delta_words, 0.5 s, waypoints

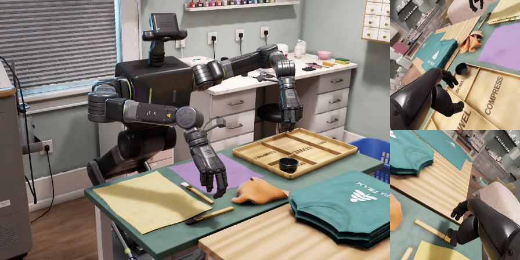R 61 640 1245, 1 100 0, 54 -1 -84, 28, tips 15 25 124, 23 68 125, 6 68 125, -10 40 66, -21 39 60. L 353 603 1716, 1 100 0, -11 0 99, 43, tips 15 -18 124, 23 -76 125, 6 -76 125, -10 -40 66, -21 -39 60. Base. Camera 738, 0 34 94, 100 -1 0

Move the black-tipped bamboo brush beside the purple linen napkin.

R right 6 down 8 near 6 tipleft 1 open 1t500499500i500500500m500501500r500500500l501500500 L right 6 down 6 near 8 tipleft 1 open 1t500500500i500500500m500499501r500500500l500500500 B478499500
